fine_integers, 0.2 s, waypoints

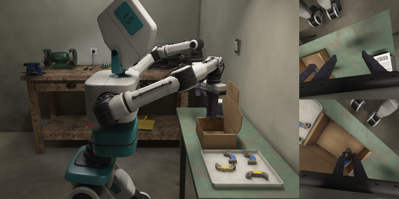R 490 54 964, 0 0 -100, -52 85 0, 23. L 455 279 1023, 7 -10 -99, 19 98 -9, 90. Base. Camera 254 -1210 1418, -4 96 -28, 100 4 -1
49036,5443,96356,-8530,30228,32,2341,45465,27853,102273,2822,30476,-1447,9000,0,0,0

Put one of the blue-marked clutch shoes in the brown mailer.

49135,5439,94956,-8534,30217,35,0,45455,27858,102280,2820,30473,-1448,9000,-1,1,3
